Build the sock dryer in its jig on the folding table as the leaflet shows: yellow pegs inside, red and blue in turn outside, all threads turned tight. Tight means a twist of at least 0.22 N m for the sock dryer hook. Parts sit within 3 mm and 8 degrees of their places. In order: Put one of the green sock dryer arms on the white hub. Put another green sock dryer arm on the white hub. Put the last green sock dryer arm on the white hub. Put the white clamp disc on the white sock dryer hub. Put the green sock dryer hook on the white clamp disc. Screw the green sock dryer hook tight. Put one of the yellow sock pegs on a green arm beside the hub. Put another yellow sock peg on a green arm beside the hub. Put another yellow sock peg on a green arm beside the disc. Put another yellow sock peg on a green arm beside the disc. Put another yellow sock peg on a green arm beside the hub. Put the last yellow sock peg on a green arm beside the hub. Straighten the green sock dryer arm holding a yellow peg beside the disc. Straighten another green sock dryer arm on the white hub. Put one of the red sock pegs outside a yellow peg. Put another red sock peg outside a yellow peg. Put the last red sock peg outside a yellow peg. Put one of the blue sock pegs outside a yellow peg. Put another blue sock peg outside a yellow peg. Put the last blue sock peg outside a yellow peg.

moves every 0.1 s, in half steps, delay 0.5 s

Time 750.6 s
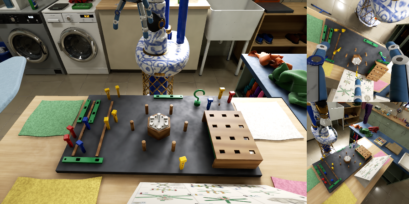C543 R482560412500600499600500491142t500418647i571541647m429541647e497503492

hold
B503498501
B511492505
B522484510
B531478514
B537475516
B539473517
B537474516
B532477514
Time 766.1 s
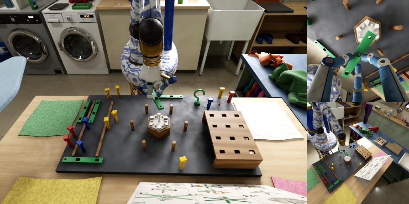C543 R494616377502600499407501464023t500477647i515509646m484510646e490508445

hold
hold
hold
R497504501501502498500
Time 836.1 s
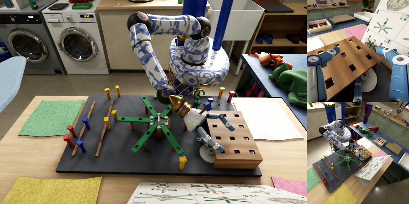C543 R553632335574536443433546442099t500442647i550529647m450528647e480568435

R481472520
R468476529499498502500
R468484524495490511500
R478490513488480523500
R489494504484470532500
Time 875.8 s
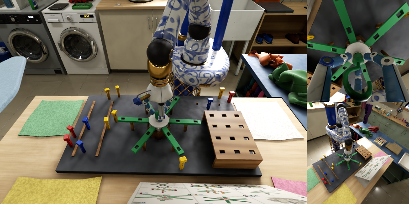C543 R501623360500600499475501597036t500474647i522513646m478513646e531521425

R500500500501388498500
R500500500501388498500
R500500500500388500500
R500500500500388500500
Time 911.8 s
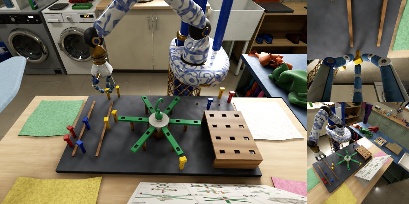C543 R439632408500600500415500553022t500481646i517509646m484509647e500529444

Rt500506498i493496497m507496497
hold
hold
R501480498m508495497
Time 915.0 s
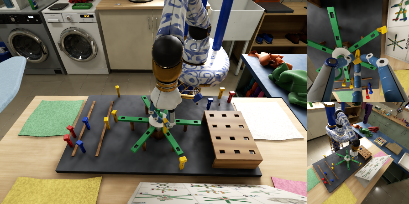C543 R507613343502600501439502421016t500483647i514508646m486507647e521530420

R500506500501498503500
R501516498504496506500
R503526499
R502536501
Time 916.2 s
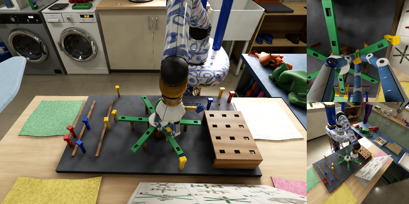C543 R509627343500600503445503416016t500483647i514508646m486507647e521534416

Rt500498500i503502501m498501500
Rt500495500i506503501m494504500
Ri508505501m494504500
Ri508505500m496503499
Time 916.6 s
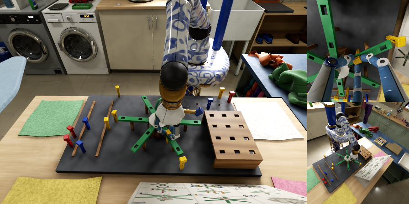C543 R509629343500600503445502416018t500482647i514508646m485508648e521535415

Ri507504500
Ri505503501
hold
hold
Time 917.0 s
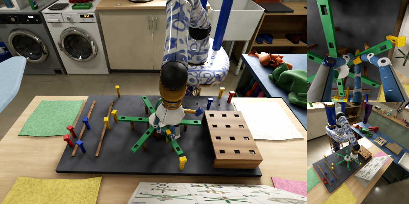C543 R509629343500600503445502416023t500479647i516509646m483509648e521535415

R493484492500496500500
R482468482497490501500i501501501
R462468461496480500500i498499500
R442478442495470502500i497498500
R420492442494462504500i497498500
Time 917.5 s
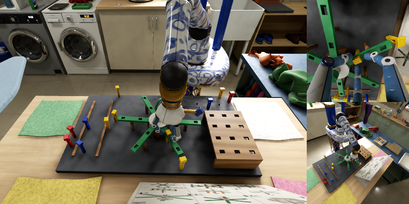C543 R509629343500600503445502416034t500476647i523513646m479512647e521535415

R407502462494460504500
R397504500495462502500
R395506530497466501500
R398504552500470500500
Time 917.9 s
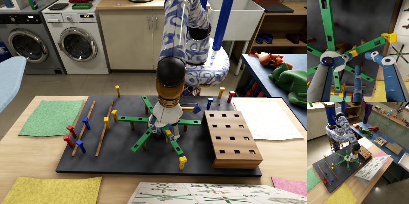C543 R505624339499600501452500412035t500476647i524514647m479512647e520536414

R403504563502472501500e447502543
R410504569502476501500
R414502573503478499500
R418502575503478499500
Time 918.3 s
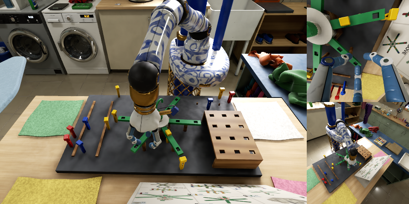C543 R487624332499600497478497403032t500476647i521512647m479512647e512548410

R421502572503480499500
R437502558503486499500
R458502539503490499500
R481500520
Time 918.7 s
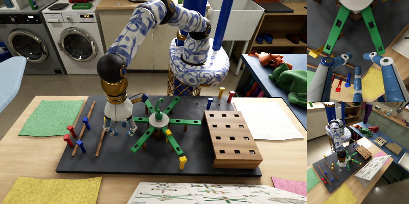C543 R466625345499600497498497400032t500476647i521512647m479512647e502549418

hold
R500500500
R500500500
hold
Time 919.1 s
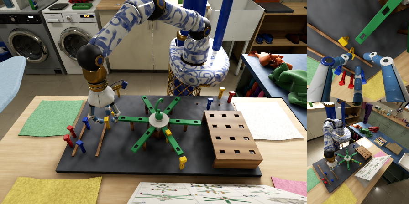C543 R450625359500600498512498401032t500476647i521512647m479512647e494549427

hold
R502514501
R502528501500498500500
R501532503
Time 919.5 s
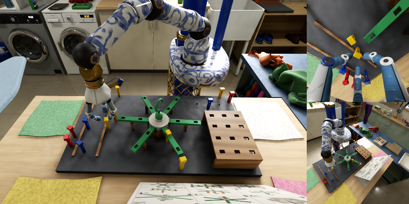C543 R447625362500600499514499401032t500476647i521512647m479512647e493549428

R500524500
R502514501
hold
hold
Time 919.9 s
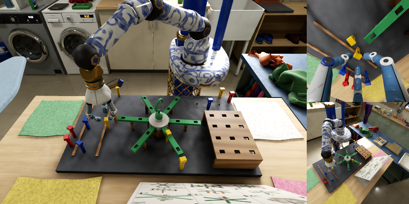C543 R447627362500600499514499401032t500476647i521512647m479512647e493549428

Rt500504500i497498500m502498500
Rt500506500i495497500m504497500
Rt500506500i495497500
Rt500506500i495497500m504498500
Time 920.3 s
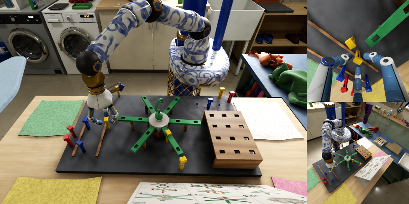C543 R448632362500600499515499401032t500476647i521512647m479512647e492551428

Rt500506500i495497500m505498500
Rt500506500i495497500m504498500
Rt500506500i494497500m505497500
Rt500503498i495497497m504497498
Rt500505496i492495494m508495495
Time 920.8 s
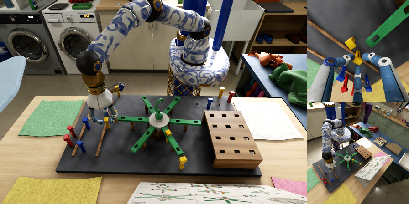C543 R448632362500600499515499401025t500480647i518510647m481511647e492551428

hold
Ri493497496m507497496
hold
hold
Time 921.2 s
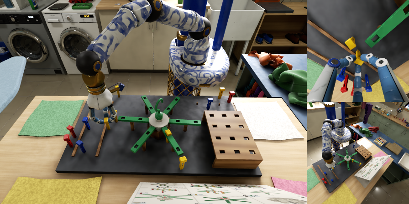C543 R448632362500600499515499401015t500487648i514508648m485509648e492551428

R500480500
R502458501
R509438504500498500500
R521426508500496500500
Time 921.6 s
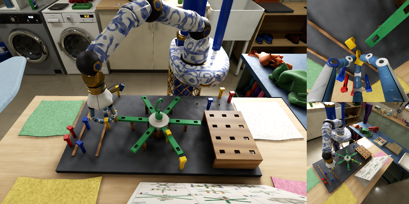C543 R448632362500600499515499401014t500487646i513507646m485508646e492551428

R539426515498492499500
R560438523498488499500
R579460530498484499500e532426552
R593480533498480499500
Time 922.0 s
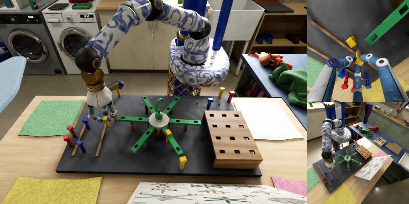C543 R448629362500600499515499401014t500487646i513507646m485508646e493549428

R600496537498480499500
R602506538498480499500
R598512536496480498500
R589512533496482498500
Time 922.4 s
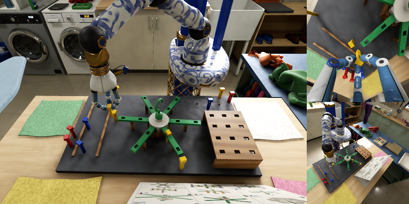C543 R454615364500600498519498402014t500487646i513507646m485508646e498537434

R570512526498486499500
R549510518501490498500
R524506510501494498500
R507502504
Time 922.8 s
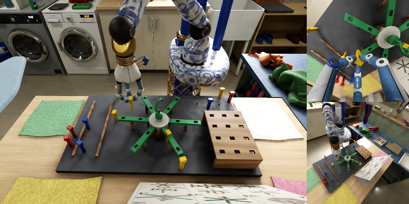C543 R476612372499600496534497406014t500487646i513507646m485508646e508522445

hold
hold
R501506503499504497500
R503514504496508498500
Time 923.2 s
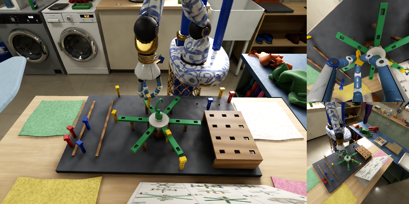C543 R491614378499600494544495410014t500487646i513507646m485508646e515515450

R503526504496506498500i492498497m508497496
R502534501
R500548500
R501556498t500503499e474520485
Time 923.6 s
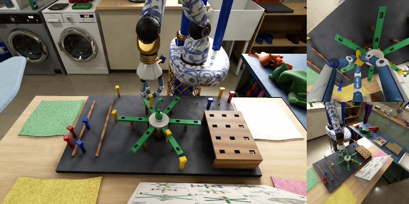C543 R492615378500600494545495411014t500487646i513507646m485508646e516515450

R500548500
R500530500i494498497m506497497
R502514501t500501499i498499499m502499499
Rt500500499i501500500m499500500
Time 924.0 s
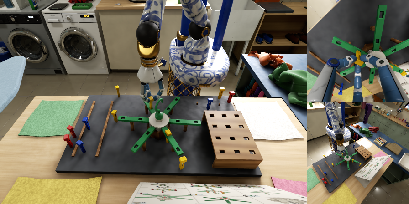C543 R492620379501600493541493409014t500487646i513508646m485509646e514516449

R500502500t500498500i501501500m499501500
Rt500497501i502501500m499501500
Rt500496501i502501500m498501500
Rt500491501i505503500m495503500
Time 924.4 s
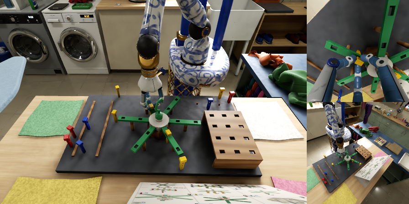C543 R492629378501600493541493409014t500487646i513508647m485509646e510520446

Rt500487502i505503500m495503500
Rt500486502m497502500
Rt500487502m499500500
Rt500489502
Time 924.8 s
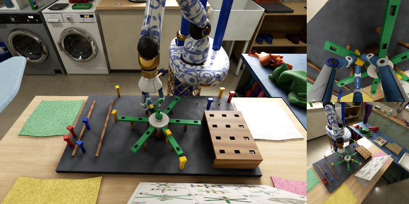C543 R492630379501600493541493409017t500487645i515509647m484510646e510520446

hold
Rt500493503
hold
Rt500495503
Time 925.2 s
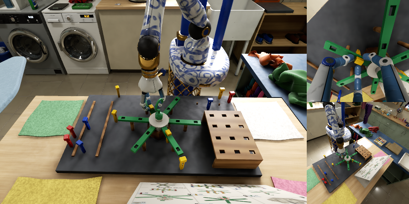C543 R492630378501600493541493409029t500479645i520512647m479512646e510520446

R496500503
R489488508t500495503
R478476518t500496502
R454472538502500501500t500502500
R435478555504502502500t500505498
R420488565504502500500t500505498
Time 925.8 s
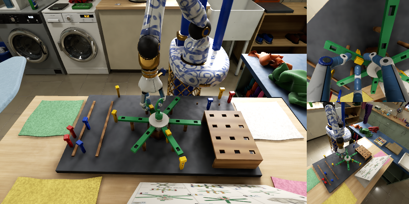C543 R492629378501600493541493409033t500474646i520512647m479512646e510520446

R416498570t500504499
R414504573504500500500
R412506572506502501500t500501500
R413506571
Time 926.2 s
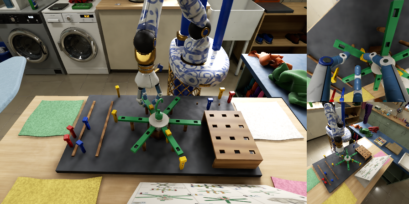C543 R487626383500600493541494409036t500470648i520512647m479512646e510518450

R419506569504502502500e469518531
R435504555504500502500
R454502538504500502500
R478500518
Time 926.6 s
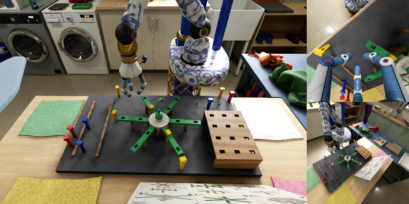C543 R470624397501600496541496409032t500476647i520512647m479512646e506519458

hold
hold
hold
R500516500500504500500
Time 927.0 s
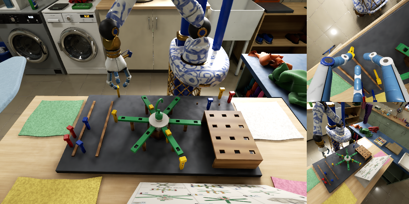C543 R454626410500600498539498408032t500476647i520512647m479512646e500522464

R500528500500508500500
R500532500
R501524498
R501514498
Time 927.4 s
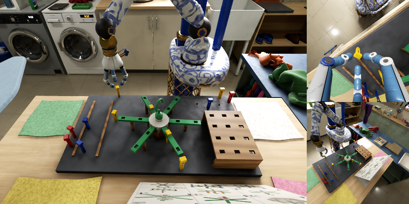C543 R450626414500600499540499408032t500476647i520512647m479512646e499523464

hold
hold
Rt500503500i497498500m502499500
Rt500505500i495497500m504498500
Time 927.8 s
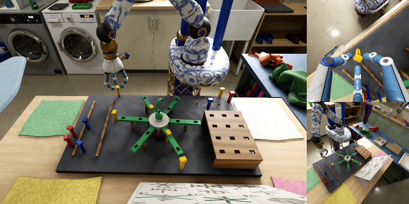C543 R450630414500600499536500407032t500476647i520512647m479512646e498524463

Rt500505500
Rt500505500i495497500m504498500
Rt500505500i495497500m504498500
Rt500505500i495497500m504498500
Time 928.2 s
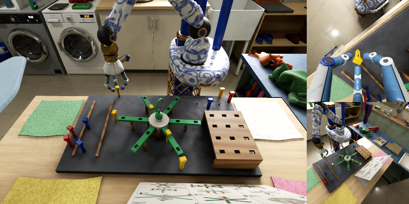C543 R450632413500600499536500407032t500476647i520512647m479512646e497525463

Rt500503500i497498500m504498500
Rt500503498i495497497m504498498
Rt500505497i492495495m507496496
hold
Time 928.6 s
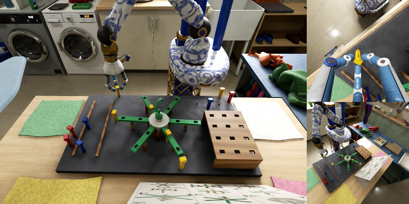C543 R450632413500600499536500407020t500482647i515509647m483510646e497525463

hold
hold
R508494488501492498500i493497496
R519486471501482498500
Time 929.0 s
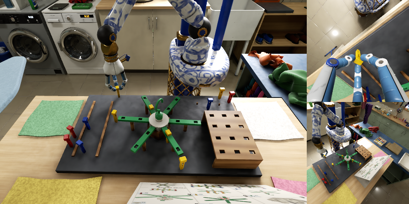C543 R450632413500600499536500407016t500484647i513508647m485509647e497525463

R531476446500466500500
R543466428498454499500
R551462416498448499500
R554460411498444499500
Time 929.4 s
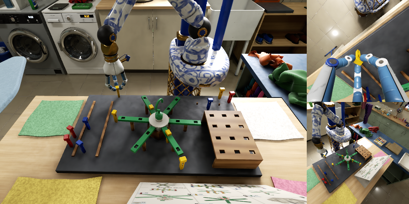C543 R450632413500600499536500407015t500485646i513507647m485508646e497525463

R555460409499442497500
R554460411499444497500e496514467
R554460411498444499500
R553462412496444498500
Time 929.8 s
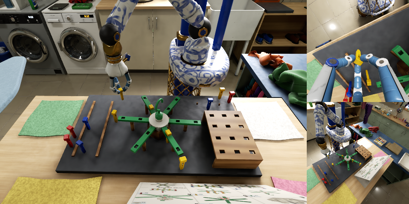C543 R456627403500600499556499417015t500485646i513508646m485508646e499524460

R551470416496446498500
R545482424498452499500
R533500443498466499500
R520516465498480499500
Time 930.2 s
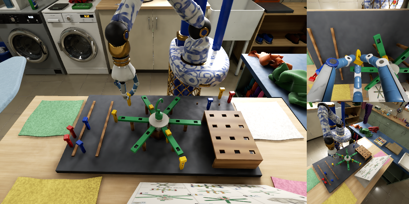C543 R469618382502600499587498451015t500485646i513508646m485508646e499526452

R509514487497490501500
hold
hold
hold
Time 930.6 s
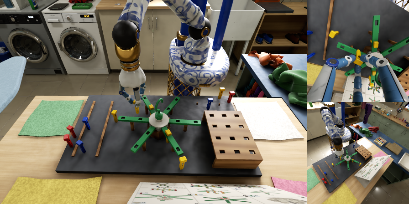C543 R480612365503600499599497487015t500485646i513508646m485508646e499530443

hold
R500500500
R500504500
R500510500496500500500
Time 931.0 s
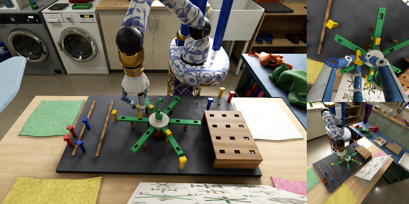C543 R481615363503600498600497493015t500485646i513508646m485508646e499532439

R500520500
R499530502497500501500
R500542500
R503552499
R502550501
R500536500
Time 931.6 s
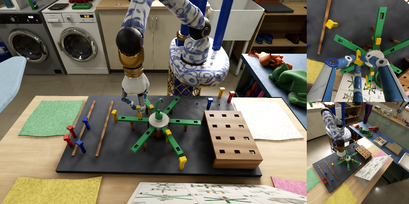C543 R481616362503600497600497493015t500485646i513508646m485508646e499532440

R500520500t500502499i497498499m504499499
Rt500499500i499500500m501500500
Ri501500500m499500500
R500500500t500498500i501501500m498500500
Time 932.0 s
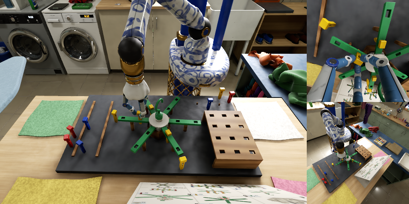C543 R481624362502600496600497493015t500485646i513508646m485508646e497534439

Rt500497500i502501499m498501499
Rt500496500i502501499m498502499
Rt500492501i506503500m495503500
Rt500492501m497502501
